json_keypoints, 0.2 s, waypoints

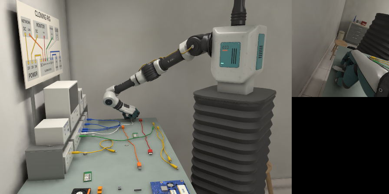R 17 -644 6, -39 -11 -91, -62 76 17, 13, tips 17 27 107, 18 67 108, 7 44 74, -10 40 66, -22 40 59. Base. Camera 1101 370 470, -75 -62 -21, -64 77 0
{"arm": {"points": [64.0, -630.7, 115.4, 27.7, -656.8, 2.8, 6.9, -631.4, 8.6], "thumb": [17.4, 26.9, 106.8], "index": [17.6, 66.9, 107.8], "middle": [6.5, 43.6, 74.3], "ring": [-9.5, 40.4, 66.2], "little": [-21.7, 39.5, 59.1]}, "base": [0.0, 0.0, 0.000]}

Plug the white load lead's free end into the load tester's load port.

{"arm": {"points": [63.6, -631.4, 109.1, 25.7, -656.0, -3.3, 4.9, -630.5, 3.2], "thumb": [17.4, 26.2, 107.2], "index": [17.1, 67.4, 107.9], "middle": [6.5, 43.7, 74.4], "ring": [-9.6, 39.8, 65.7], "little": [-21.4, 39.7, 58.7]}, "base": [0.1, -0.1, 0.000]}
